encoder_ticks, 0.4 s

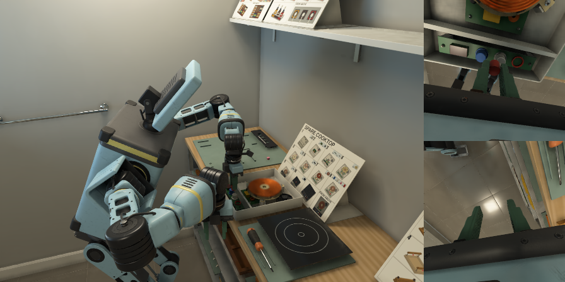R joints 150 73 -113 134 -76 90 -33, 352 -309 151, -1 1 -100, 100 5 -1, 44. L joints 131 24 -103 112 100 -79 104, 422 61 101, 0 0 -100, 31 -95 -1, 18. Torso joints 410. Base. Camera 395 -1115 855, -5 91 -42, 100 3 -4
3758,2876,760,3576,1185,3069,1671,44,3536,2319,877,3323,3186,1149,3227,18,410,0,0,2048

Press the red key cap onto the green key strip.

3758,2877,761,3577,1186,3069,1671,44,3499,2221,882,3221,3169,1156,3229,0,410,0,0,2048
